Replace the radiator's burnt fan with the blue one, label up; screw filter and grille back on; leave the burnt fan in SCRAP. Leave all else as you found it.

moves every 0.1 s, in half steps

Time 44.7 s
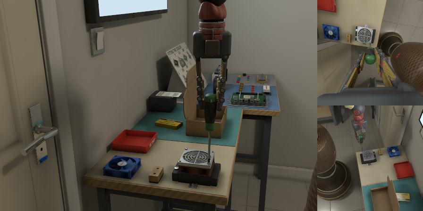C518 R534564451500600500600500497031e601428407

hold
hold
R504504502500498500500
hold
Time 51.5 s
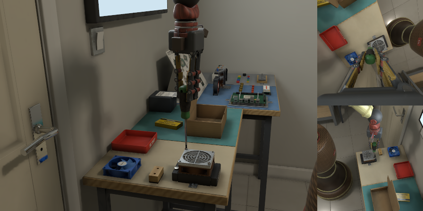C518 R520564478500600499583500444031e587435423

R503502499503386499500
R504496500502410501500
R504486500500454500500
R504480500500512500500
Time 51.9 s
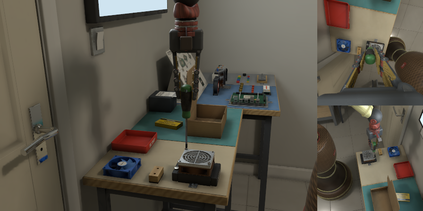C518 R520563478500600500600500490031e587435422

R503484499502568501500
R503494499500602500500
R503498499500612500500
R502498501499612502500
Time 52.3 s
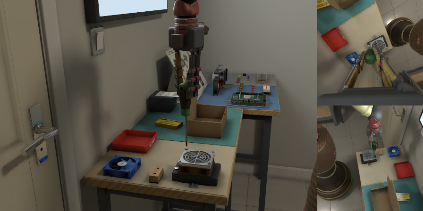C518 R520562478500600500568500427031e588434422

R503498499499612502500
R504496500499614502500
R504496500500614500500
R503496499498614499500
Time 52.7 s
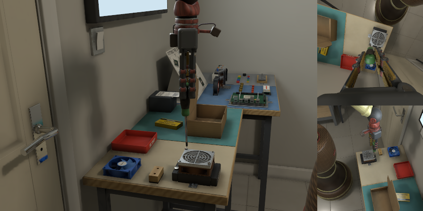C518 R521563478500600500491500400031e588434422

R503496499497612501500
R502498501499612502500
R503498499500614500500
R503496499500614500500
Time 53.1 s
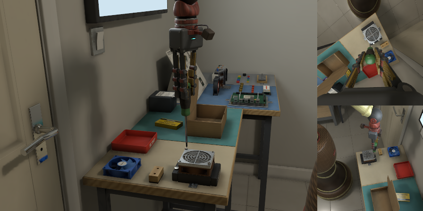C518 R521563477501600500420500440031e588434422

R503496499499614502500
R503498499499614502500
R504498500500614500500
R503496499500612500500
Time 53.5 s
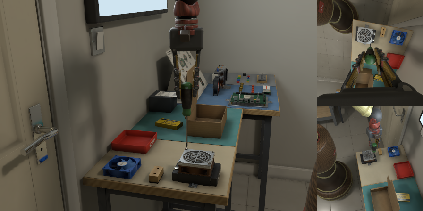C518 R521563478500600500402500519031e588434422

R503496499499612502500
R503498499499614502500
R503498499500614500500
R502496501500614500500
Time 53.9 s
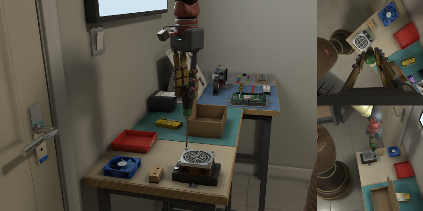C518 R521563477500600500448500585031e588434422

R500496500500614500500
R503498499499614502500
R503498499501612503500
R503502499500588500500
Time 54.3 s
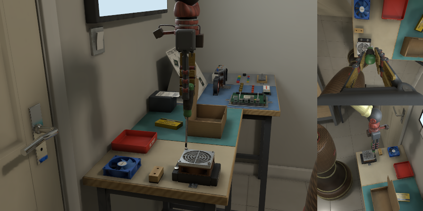C518 R521563477500600500527500596031e588434422

R502508501500544500500
R502512501500488500500
R503506499500432500500
R503502499500398500500
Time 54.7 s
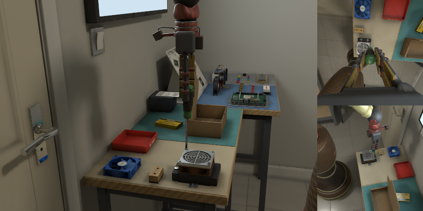C518 R521564477500600500506500600031e587435423

R503502499500386500500
R503502499500384500500
R503502499500384500500
R504502500500384500500
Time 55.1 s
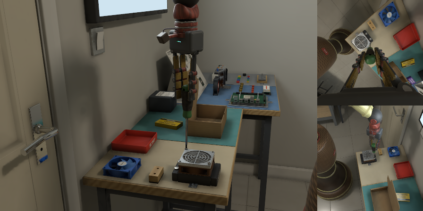C518 R521564478500600500430500572031e587435423

R504502500500384500500
R504502500500386500500
R503502499500386500500
R503502499500384500500
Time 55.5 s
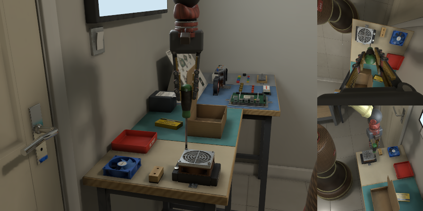C518 R521564478500600500400500497031e587435423

R503502499500384500500
R503502499500384500500
R503502499500384500500
R503502499500384500500
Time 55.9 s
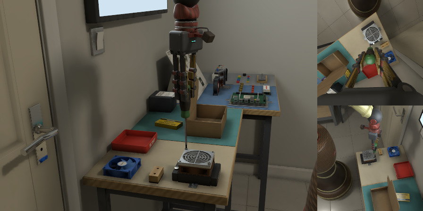C518 R521564478500600500436500423031e587435423

R503502499500384500500
R503502499500384500500
R503502499500384500500
R503502499500384500500
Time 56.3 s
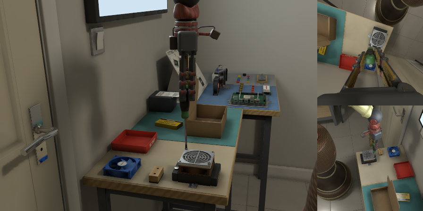C518 R520564478500600500514500401031e587435423

R503502499500386500500
R503502499502386501500
R503502499502384501500
R503502499503384499500
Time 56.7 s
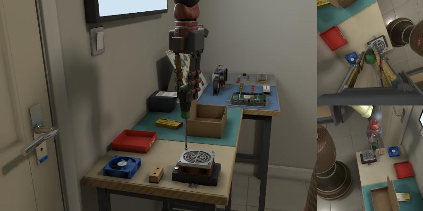C518 R521564478500600500583500444031e587435423

R503502499501384498500
R503502499500410500500
R504502500500454500500
hold
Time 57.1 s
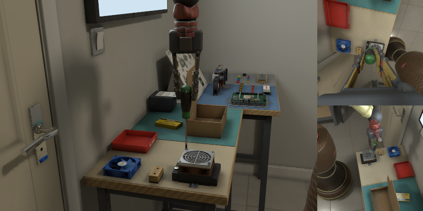C518 R520564478500600500600500491031e587435423

hold
R503492499
R503484499500506500500
R503484499500544500500
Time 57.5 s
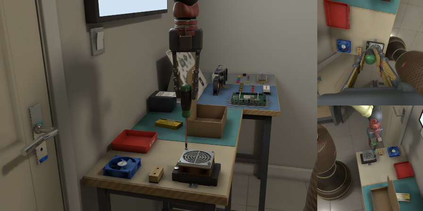C518 R520563478500600500599500486031e587435422

R504490500500588500500
R503496499500610500500
R503496499499612502500
R503496499499612502500
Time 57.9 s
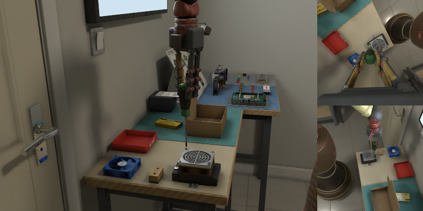C518 R521563477500600500560500420031e588434422

R504496502500614500500
R502498501500614500500
R502498501500614500500
R503496499499614502500
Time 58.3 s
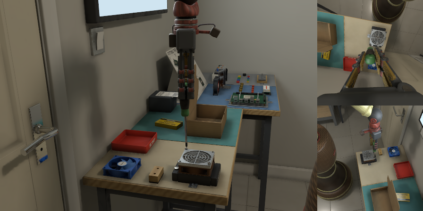C518 R521563478500600500481500402031e588434422

R503496499499612502500
R504496500499612502500
R504498500500614500500
R503498499500614500500
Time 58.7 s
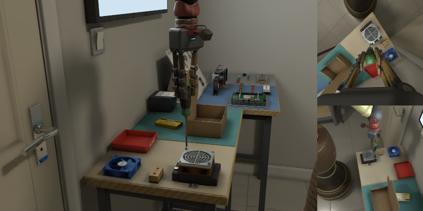C518 R521563478500600500414500448031e588434422

R503498499499614502500
R503496499499614502500
R503496499499614502500
R503496499499612502500
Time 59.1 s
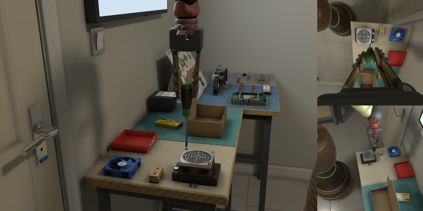C518 R521563477500600500404500529031e588434422

R503498499500612500500
R503498499500614500500
R502496501499614502500
R503496499499614502500
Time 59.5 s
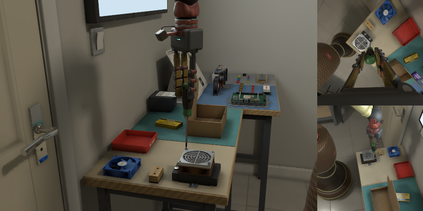C518 R521563478500600500457500590031e588434422

R503496499499614502500
R503498499500614500500
R503498499500606500500
R503506499500566500500
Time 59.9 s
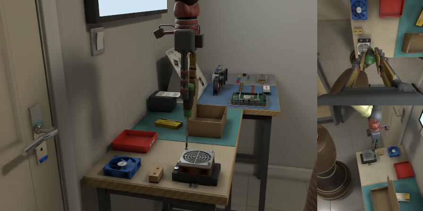C518 R521563477500600500533500594031e588434422

R502512501500516500500
R502510501500458500500
R503506499500412500500
R503506499502390501500
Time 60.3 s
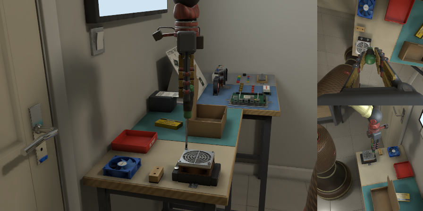C518 R521564477500600500496500600031e587435422

R503504499500386500500
R503504499500384500500
R504504500500384500500
R504504500500384500500
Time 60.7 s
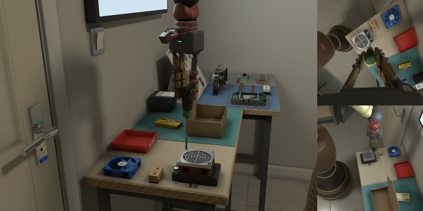C518 R521564478500600500423500564031e587435422

R504504500500384500500
R503504499500384500500
R503504499500386500500
R503504499500386500500
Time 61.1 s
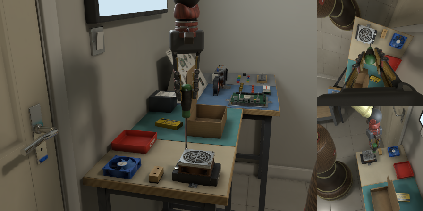C518 R521564478500600500401500486031e587435422

R503504499500384500500
R503504499500384500500
R503504499501384498500
R503504499501384498500
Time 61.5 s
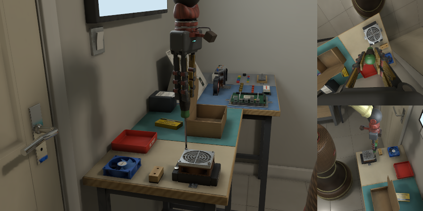C518 R520564478500600500444500417031e587435422

R503504499500386500500
R504504500500386500500
R504504500501384498500
R503504499501384498500
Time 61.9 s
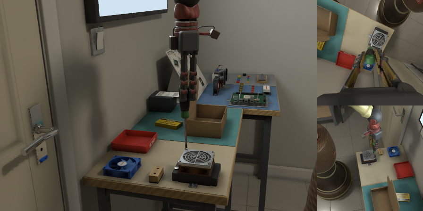C518 R520564478500600500524500403031e587435422

R503504499501384498500
R503504499501384498500
R504504500502384501500
R504504500502386501500
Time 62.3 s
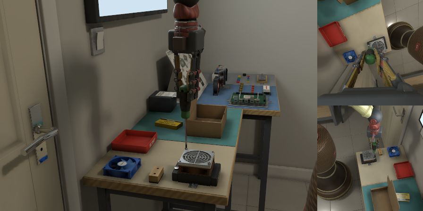C518 R521564478500600500588500453031e587435423

R504502500503392499500
R503494499503430499500
R503484499500480500500
R503480499500542500500
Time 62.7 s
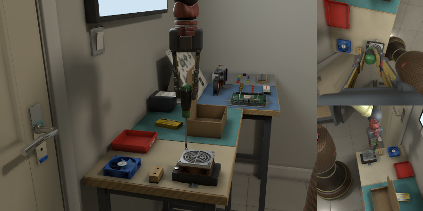C518 R520563477500600500599500486031e587435422

R504484500500588500500
R504492500500608500500
R502494501500612500500
R502492501499614502500
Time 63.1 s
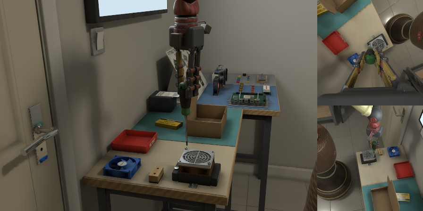C518 R521562477500600500560500420031e588434421

R502492501499614502500
R502492501500614500500
R503494499500614500500
R503494499499614502500
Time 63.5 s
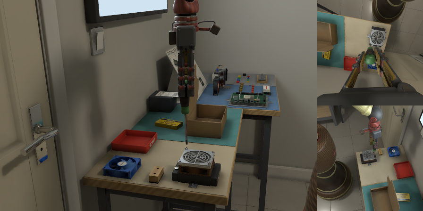C518 R521561477500600500481500402031e588434421

R503492499499612502500
R504492502500612500500
R502494501500614500500
R503494499499614502500
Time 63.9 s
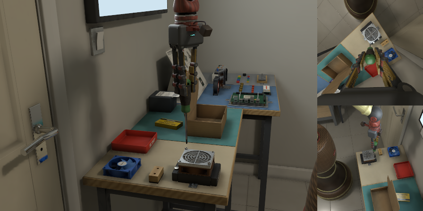C518 R521560478500600500414500448031e588434421

R503492499499614502500
R504492500499614502500
R503494499499614502500
R503494499500612500500
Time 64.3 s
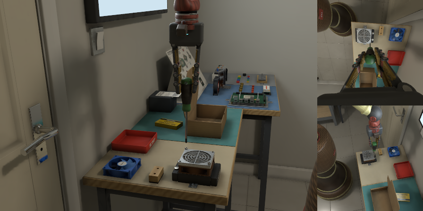C518 R521559478500600500404500529031e589433421

R503494499500612500500
R503492499499614502500
R503492499499614502500
R503492499500614500500
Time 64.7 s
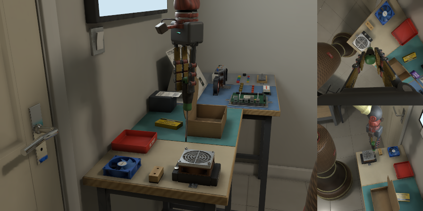C518 R521558477500600500457500590031e589433420

R503494499500614500500
R503494499499614502500
R503494499499606502500
R503494499500566500500
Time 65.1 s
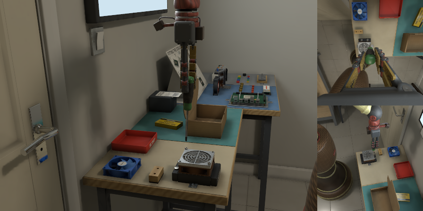C518 R521558477500600500533500594031e590433420

R502496501500524500500
R502496501500504500500
hold
hold
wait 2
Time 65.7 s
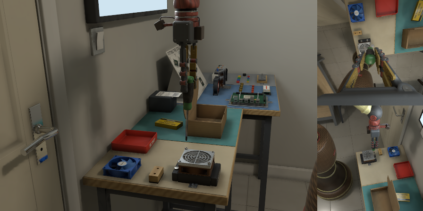C518 R521558477500600500537500593031e590433420

R503516499
R501536498
R501538498
R500522500500494500500
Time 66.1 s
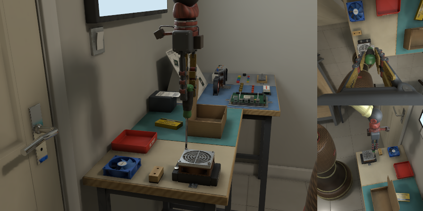C518 R520564477501600500537500593031e587435422

R503508499500454500500
R505508498502412501500
R505506498500390500500
R504504500500386500500
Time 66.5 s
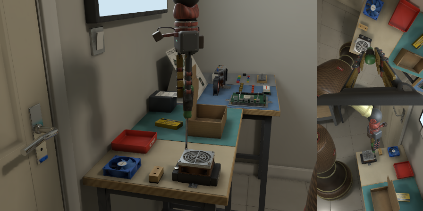C518 R520564477500600500475500597031e587435422

R504504500500386500500
R504504500500386500500
R504504500500386500500
R504506500500384500500
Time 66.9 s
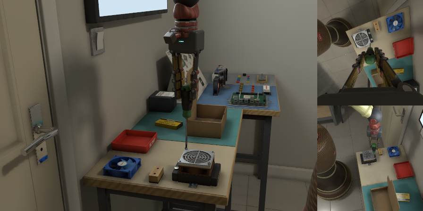C518 R521564477500600500412500547031e587435422

R505504498500384500500
R505504498500386500500
R504504500500386500500
R504506500500386500500
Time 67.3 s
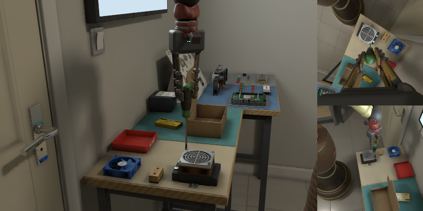C518 R521564477500600500406500465031e587435422

R504504500500386500500
R503504499500386500500
R503504499501384498500
R503506499501384498500
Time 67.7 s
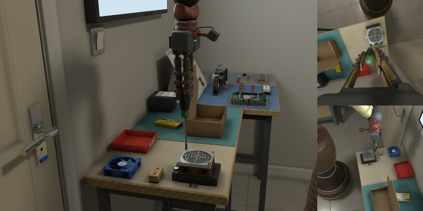C518 R521564478500600500463500407031e587435422

R504504500500386500500
R504504500500386500500
R504504500500386500500
R503506499501386498500
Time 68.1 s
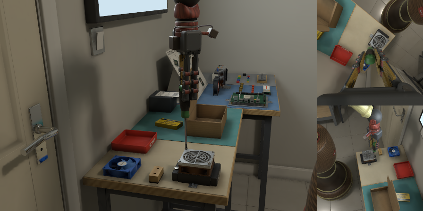C518 R521564478500600500544500410031e587435423

R503504499501386498500
R503504499503384499500
R504506500502384501500
R504504500502392501500
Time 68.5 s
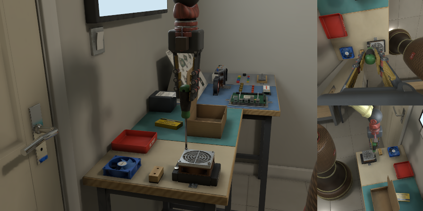C518 R520564478500600500596500472031e587435423

R503494499500432500500
R503484499500482500500
R503482499502542501500
R505488498500588500500
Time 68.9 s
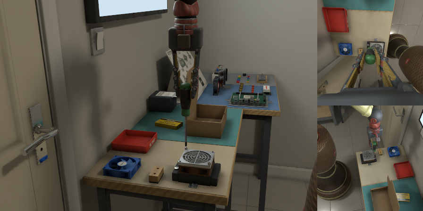C518 R520562478500600500595500469031e588434422

R505494498500608500500
R504496502500612500500
R502498501500614500500
R503498499499614502500
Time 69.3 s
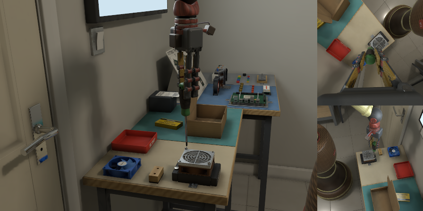C518 R521563478501600500542500409031e588434422

R503496497499612502500
R505496498499612502500
R504498500500614500500
R503498499500614500500
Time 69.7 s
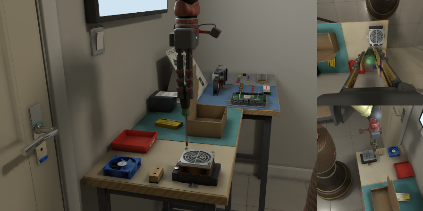C518 R521563478500600500461500408031e588434421

R501498498499614502500
R503496499499614502500
R504496500499614502500
R503496499499614502500
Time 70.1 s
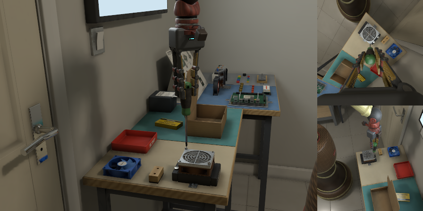C518 R521563477500600500405500468031e588434421

R501498498499612502500
R501498498500612500500
R503498499500614500500
R503496499499614502500
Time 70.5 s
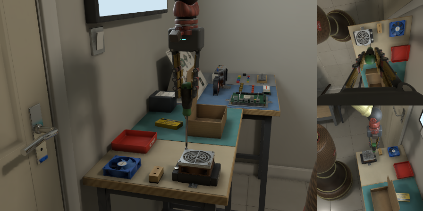C518 R521563477500600500412500548031e588434421

R502496501499614502500
R502496501499614502500
R500498500499614502500
R501498498500612500500
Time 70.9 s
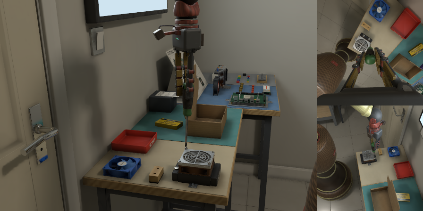C518 R520563477500600500477500597031e588434422

R503498499500612500500
R502498501500606500500
R502504501499568502500
R502512501500518500500
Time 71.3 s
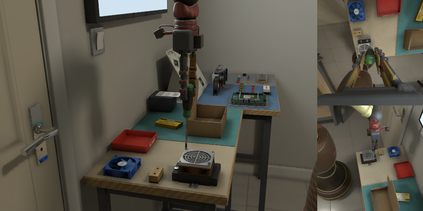C518 R520564477500600500536500593031e587435422

R504510500500458500500
R503506499502412501500
R503506497502390501500
R503504499500384500500
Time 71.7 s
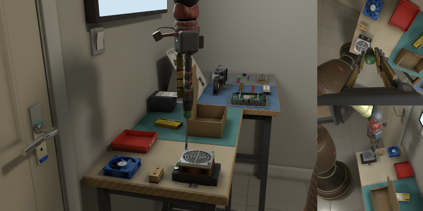C518 R520564477500600500476500597031e587435422

R504504500500384500500
R504504500500384500500
R505504498500384500500
R505504498500384500500
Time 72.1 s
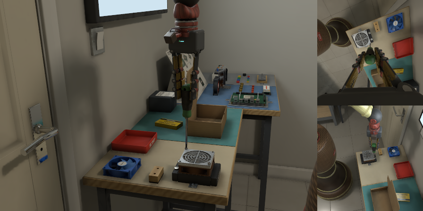C518 R521564477500600500411500546031e587435422

R504504500500384500500
R504504500500384500500
R503504499501386498500
R503504499501386498500
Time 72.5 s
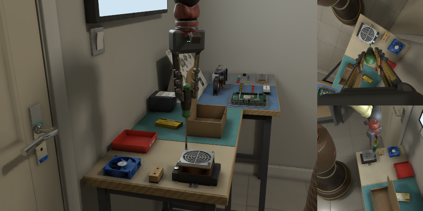C518 R521564477500600500406500466031e587435422

R504504500500384500500
R504504500500384500500
R504504500500384500500
R503504499501384498500
